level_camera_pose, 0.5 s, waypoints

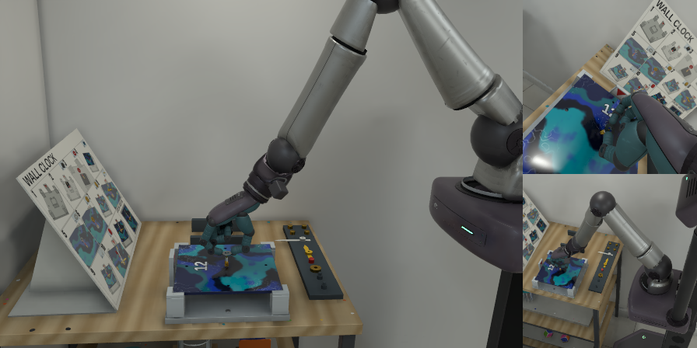R -54 434 874, 0 100 0, -99 0 -11, 7, tips 18 31 106, 18 61 108, 6 44 65, -10 42 58, -22 42 52. Base. Camera 1352, 1 28 96, 100 -4 0
R486608469500600500401500489007t500500500i500500500m500500500r500500500l500500500 B500500500

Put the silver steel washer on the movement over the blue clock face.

R486615469500600500401500489003t500502498i500496498r501499500
